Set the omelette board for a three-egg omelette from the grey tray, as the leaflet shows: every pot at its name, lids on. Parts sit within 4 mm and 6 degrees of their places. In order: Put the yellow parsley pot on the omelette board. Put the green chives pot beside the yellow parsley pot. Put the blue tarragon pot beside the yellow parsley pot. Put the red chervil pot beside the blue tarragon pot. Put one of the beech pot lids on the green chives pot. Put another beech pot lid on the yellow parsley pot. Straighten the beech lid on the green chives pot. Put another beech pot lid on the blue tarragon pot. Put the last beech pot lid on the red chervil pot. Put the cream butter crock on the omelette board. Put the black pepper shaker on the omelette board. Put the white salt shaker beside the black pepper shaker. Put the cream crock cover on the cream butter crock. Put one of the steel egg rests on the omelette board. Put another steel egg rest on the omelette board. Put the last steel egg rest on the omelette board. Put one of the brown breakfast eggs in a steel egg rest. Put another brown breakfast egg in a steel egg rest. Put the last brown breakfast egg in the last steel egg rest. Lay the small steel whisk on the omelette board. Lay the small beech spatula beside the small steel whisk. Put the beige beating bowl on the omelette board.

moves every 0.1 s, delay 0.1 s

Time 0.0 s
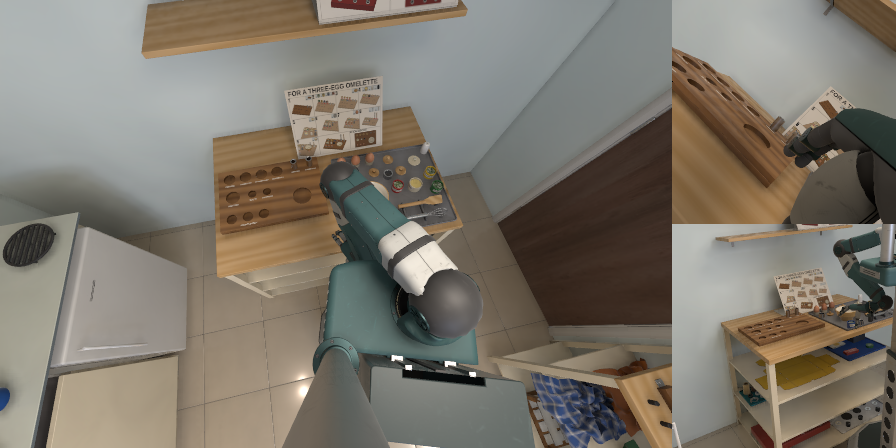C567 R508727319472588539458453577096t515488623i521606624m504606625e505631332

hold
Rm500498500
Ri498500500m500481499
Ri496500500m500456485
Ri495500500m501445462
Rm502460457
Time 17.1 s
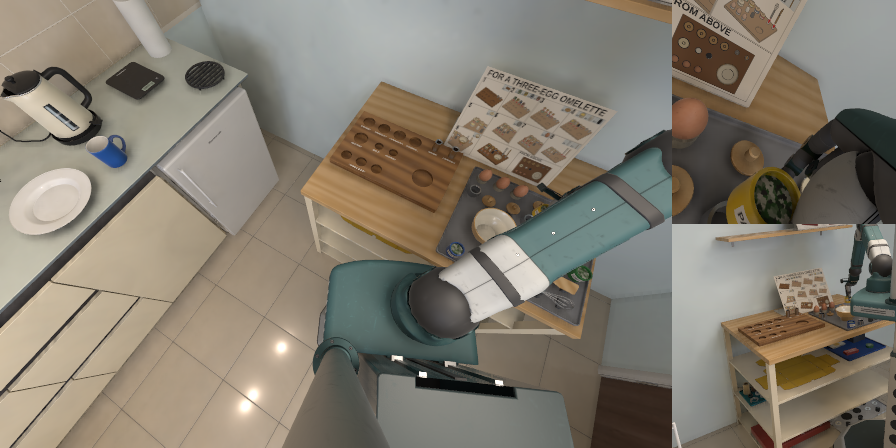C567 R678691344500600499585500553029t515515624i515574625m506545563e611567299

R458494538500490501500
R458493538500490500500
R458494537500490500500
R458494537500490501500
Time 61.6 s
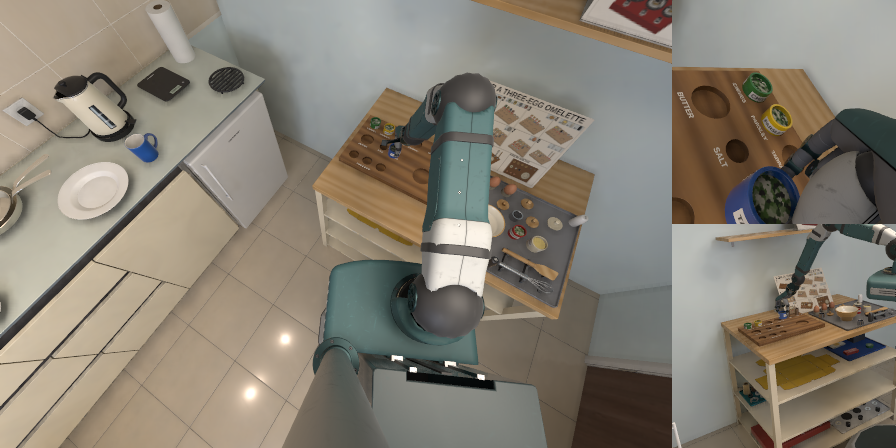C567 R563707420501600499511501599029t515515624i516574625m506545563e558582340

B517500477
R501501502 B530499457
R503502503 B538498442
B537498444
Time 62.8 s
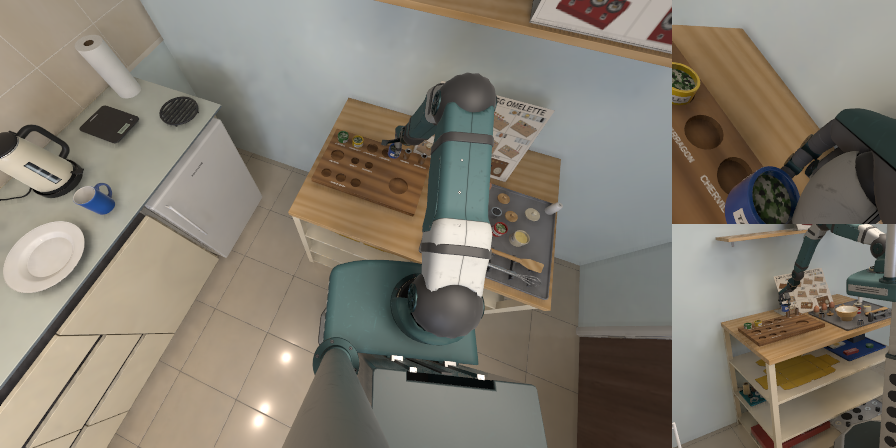C567 R563707420501600499511501599029t515515624i516574625m506545563e558582340

hold
hold
hold
R497502504500499500500 B500500500
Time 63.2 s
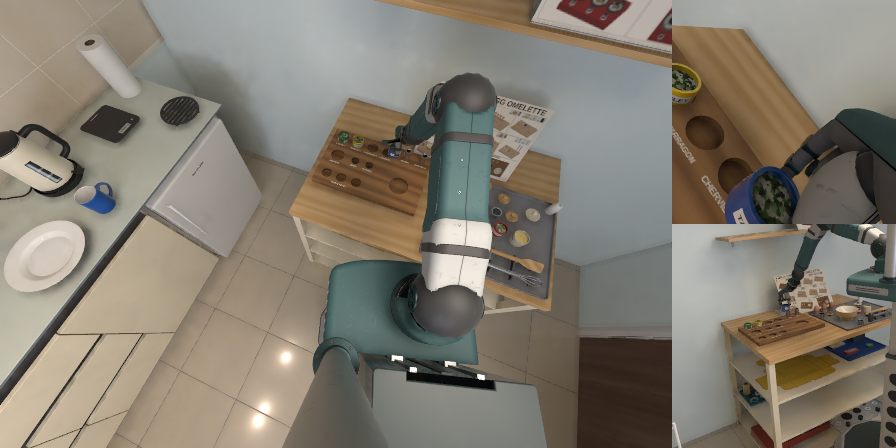C567 R563707420501600499511501599029t515515624i516574625m506545563e558582340

R492505509500498500500
R486511516500497500500
R481515523500497500500
R476518529500496500500
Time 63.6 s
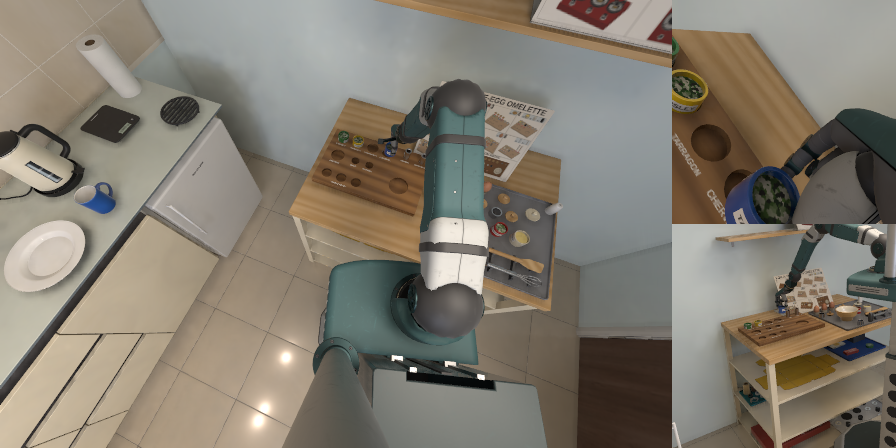C567 R559710425501600499507501600029t515515624i516574625m506545563e556586342

R474519532501496500500
R475518530501496500500
R479516525501497500500
R484511519501498500500
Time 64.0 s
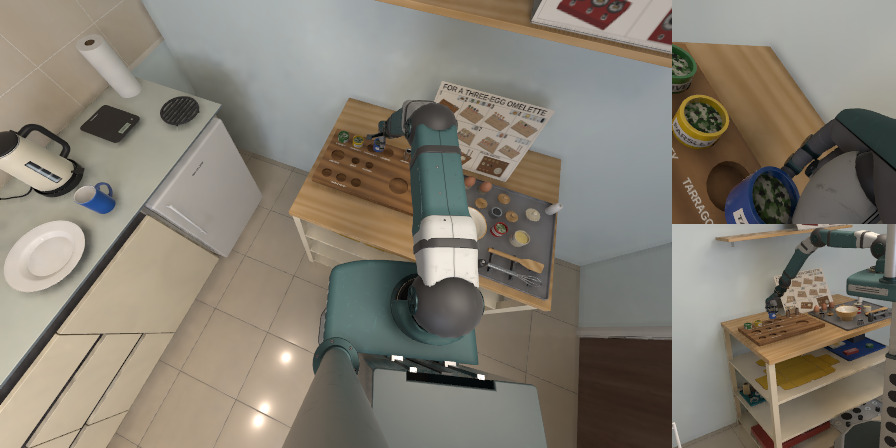C567 R549718438501600499501501600029t515515624i516574625m506545563e552602346

R489507512501499500500
R494503506
R498501501501500500500
hold
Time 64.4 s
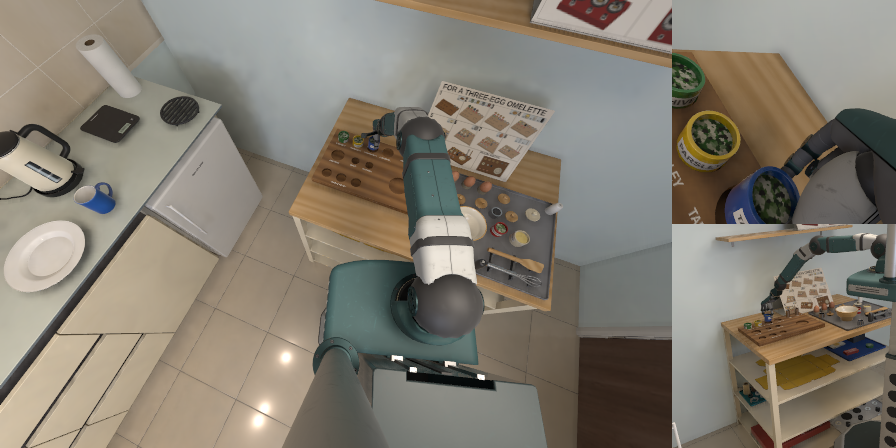C567 R545721442500600499500501600029t515515624i516574625m506545563e549611346

hold
hold
R500502501
R500504501501501501500
R500506500
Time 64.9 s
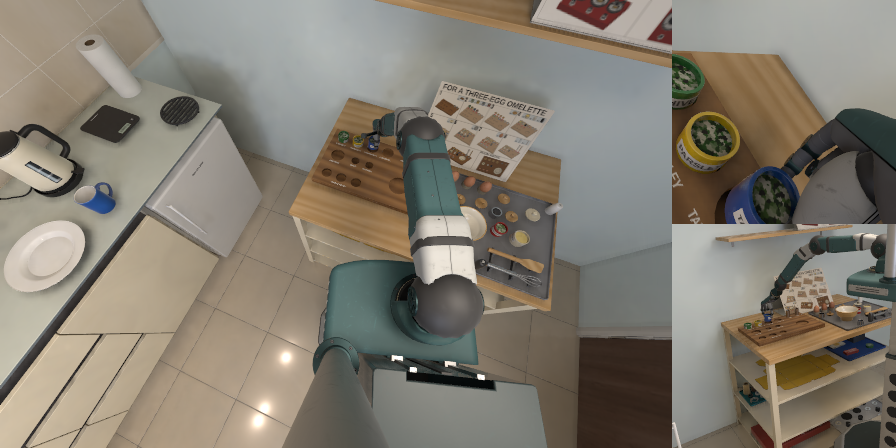C567 R545721443500600500500500600029t515515624i516574625m506545563e549612346

R501506500501501501500
R501505500501501501500
R500505500
R500506500
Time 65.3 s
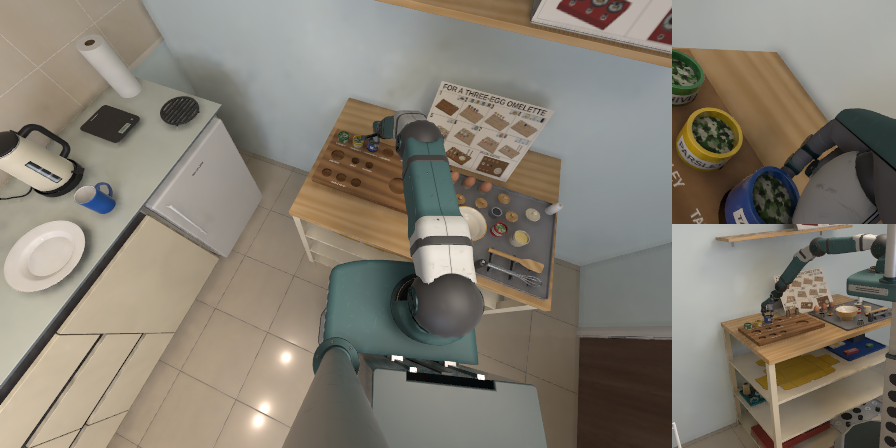C567 R545724443499600501502499600029t515515624i516574625m506545563e549614346

R500506500
R500506500
R500507500
R500500501500500500500t502515498i501489498
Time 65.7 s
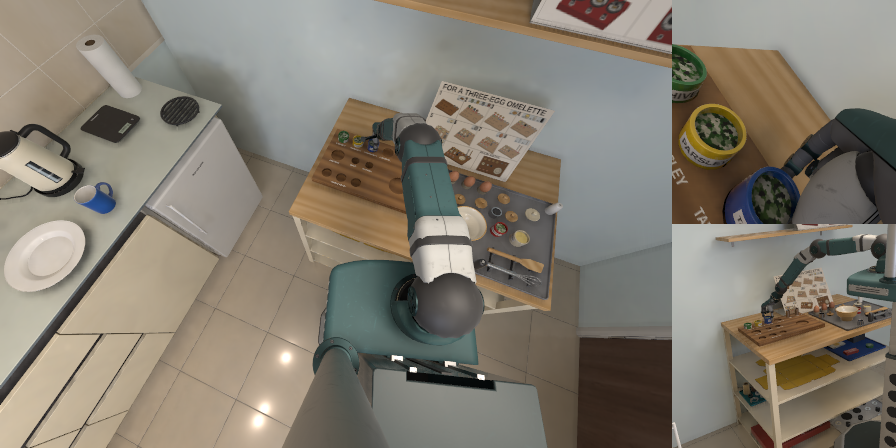C567 R545725443499600502502498600030t515514624i516572625m506545563e549616347

hold
R500499501
hold
hold
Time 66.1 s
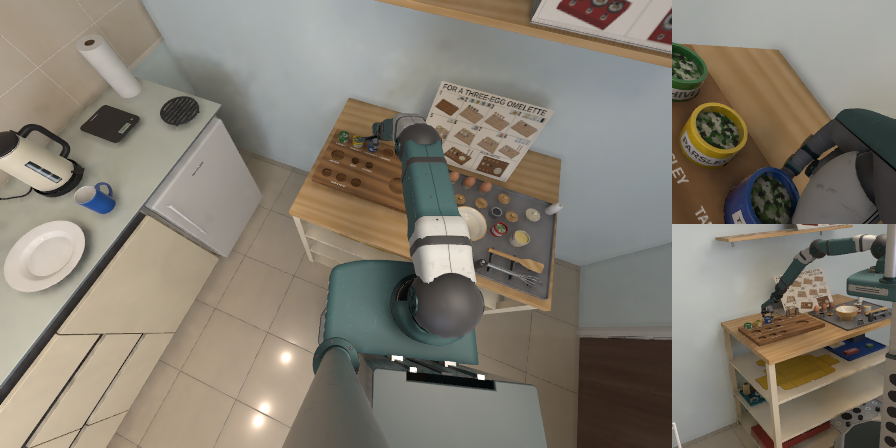C567 R545726443499600502502498600030t515514624i516572625m506545563e549616346

hold
R501496500
R501492500500501501500
R500491500
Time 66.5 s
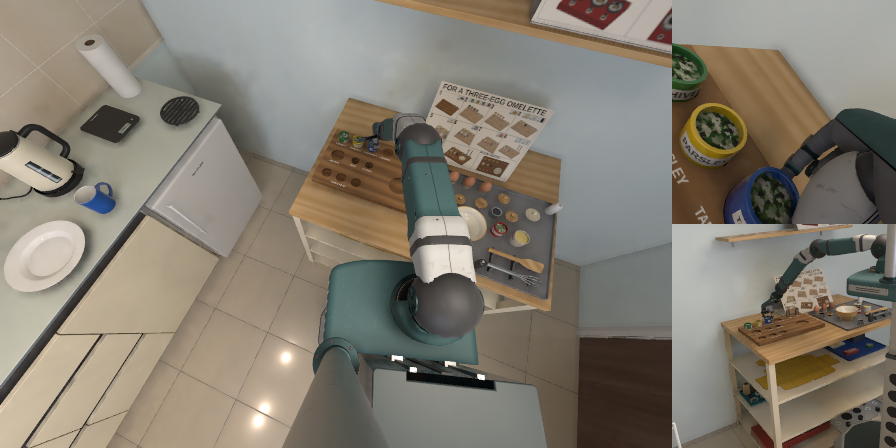C567 R545725443499600502502498600030t516514624i516573625m506545563e549615346

R500492499
R500495500
hold
hold
